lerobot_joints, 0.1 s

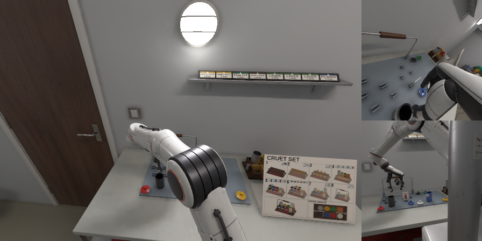R joints -38 38 76 -63 95 86, 635 285 145, -2 2 -100, 41 -91 -2, 37, tips 21 26 177, 21 107 178, 9 62 105, -14 57 94, -30 55 84. Torso joints 572. Base. Camera 32 166 784, 87 7 -49, 8 -100 0
{"j1.pos": -37.8, "j2.pos": 37.7, "j3.pos": 75.6, "j4.pos": -63.4, "j5.pos": 94.8, "j6.pos": 85.5, "grip.pos": 27, "thumb_x.pos": 21.3, "thumb_y.pos": 26.1, "thumb_z.pos": 176.7, "index_x.pos": 21.0, "index_y.pos": 106.9, "index_z.pos": 178.1, "middle_x.pos": 9.2, "middle_y.pos": 61.7, "middle_z.pos": 104.8, "ring_x.pos": -14.0, "ring_y.pos": 57.4, "ring_z.pos": 93.7, "little_x.pos": -30.1, "little_y.pos": 55.3, "little_z.pos": 84.3, "t1.pos": 571.9, "forward.pos": 0.0, "left.pos": 0.0, "turn_left.pos": 0.0}

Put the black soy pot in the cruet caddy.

{"j1.pos": -38.1, "j2.pos": 38.1, "j3.pos": 74.9, "j4.pos": -63.6, "j5.pos": 95.6, "j6.pos": 85.4, "grip.pos": 27, "thumb_x.pos": 21.2, "thumb_y.pos": 26.0, "thumb_z.pos": 176.7, "index_x.pos": 21.0, "index_y.pos": 106.8, "index_z.pos": 178.1, "middle_x.pos": 9.2, "middle_y.pos": 61.7, "middle_z.pos": 104.7, "ring_x.pos": -14.1, "ring_y.pos": 57.7, "ring_z.pos": 93.6, "little_x.pos": -29.8, "little_y.pos": 55.2, "little_z.pos": 84.3, "t1.pos": 571.9, "forward.pos": 0.0, "left.pos": 0.1, "turn_left.pos": 0.0}
